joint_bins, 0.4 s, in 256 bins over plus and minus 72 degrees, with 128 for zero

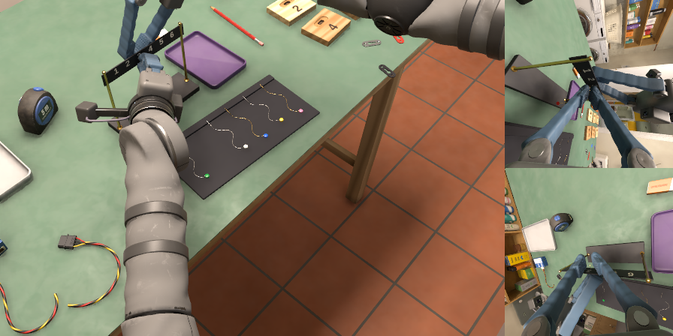R joints 73 0 -28 29 79 -97 46, 778 -62 136, 21 44 -88, -3 -89 -45, 12. L joints 43 14 -51 78 -157 28 75, 741 -62 127, 74 -61 -26, -1 -40 91, 0. Camera 176 349 748, 38 -46 -80, -77 -64 1

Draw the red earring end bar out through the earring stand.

128 128 128 128 128 128 128 26 128 128 128 128 128 128 128 0
